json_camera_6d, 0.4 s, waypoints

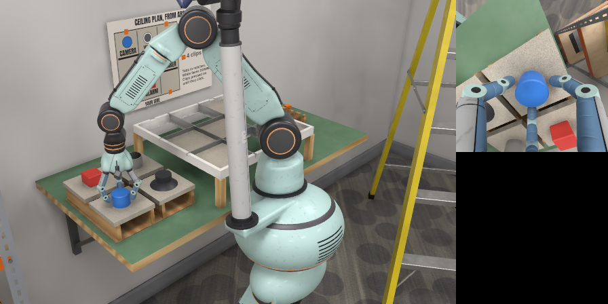R -327 125 1444, -1 89 46, -96 -13 24, 66, tips 0 -40 147, 35 20 147, -35 20 147. Base. Camera 891, 0 -88 -47
{"arm": {"position": [-0.327, 0.125, 1.444], "rotation": [-0.275, 0.444, -0.853, -0.962, -0.133, 0.241], "gripper": 0.066, "thumb": [0.000, -0.040, 0.147], "index": [0.035, 0.020, 0.147], "middle": [-0.035, 0.020, 0.147]}, "base": [0.000, 0.000, 0.000]}

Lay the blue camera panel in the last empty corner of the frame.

{"arm": {"position": [-0.327, 0.132, 1.448], "rotation": [-0.274, 0.444, -0.853, -0.962, -0.134, 0.240], "gripper": 0.048, "thumb": [0.000, -0.032, 0.147], "index": [0.027, 0.016, 0.147], "middle": [-0.027, 0.015, 0.147]}, "base": [0.000, 0.000, 0.000]}
